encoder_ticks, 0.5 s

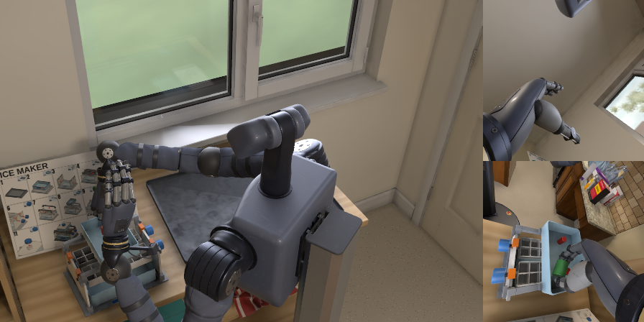R joints 64 1 -50 49 77 -93 -86, 583 21 206, 9 -3 -100, -53 84 -7, 29, tips 15 25 124, 23 68 125, 6 69 125, -10 42 57, -22 40 52. L joints 1 14 7 138 -26 30 51, 393 168 589, 73 -49 47, 56 4 -83, 96, tips 15 12 123, 21 -106 124, 4 -106 125, -13 -107 122, -28 -104 102. Torso joints 813. Base. Camera -402 930 1532, 39 -66 -64, -85 -53 3
2772,2063,1482,2610,2923,990,1074,29,15,25,124,23,68,125,6,69,125,-10,42,57,-22,40,52,2063,2208,2126,3616,1749,2392,2631,96,15,12,123,21,-106,124,4,-106,125,-13,-107,122,-28,-104,102,813,0,0,2048

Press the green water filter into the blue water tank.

2802,2063,1498,2628,2936,949,1110,15,17,43,120,22,57,123,5,61,122,-10,43,55,-21,41,52,2063,2208,2126,3615,1749,2392,2631,96,15,12,123,21,-106,124,4,-106,125,-13,-107,122,-28,-104,102,813,0,0,2048
